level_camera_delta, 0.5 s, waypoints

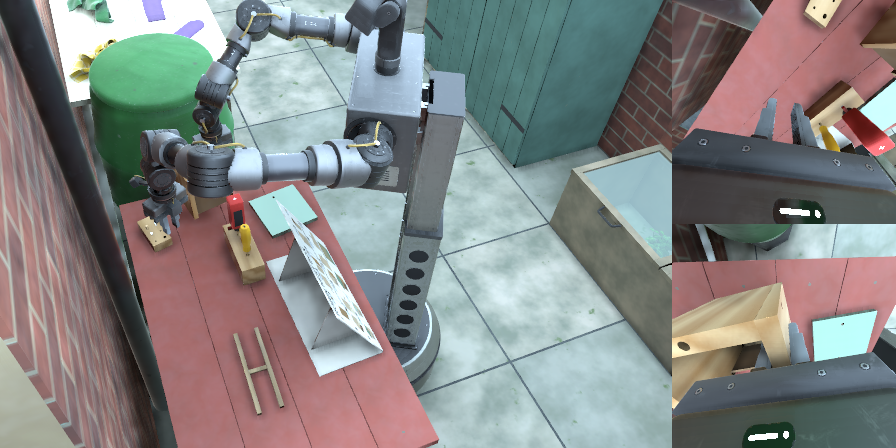R -322 1410 1472, 2 100 0, 83 -2 55, 15. L -396 1330 1139, 0 100 0, 62 0 79, 22. Base. Camera 1576, 3 75 66, 100 -4 0

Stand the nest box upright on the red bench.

R500538500500498502485 L500500500500500500500 B500500500
